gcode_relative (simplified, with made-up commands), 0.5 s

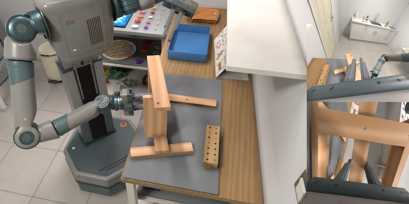R 429 182 958, 46 89 1, -6 3 100, 50. L 440 213 1289, 43 -72 -55, -67 -66 34, 15. Base. Camera 1152 -302 1818, -60 38 -71, 54 84 -1

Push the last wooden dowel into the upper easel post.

T1 G91 G1 X0.0 Y-0.3 Z0.1 A0.0 B0.0 C0.0 S39.5
T2 G91 G1 X-12.5 Y54.2 Z-74.0 A-16.0 B2.8 C-0.9 S15.2
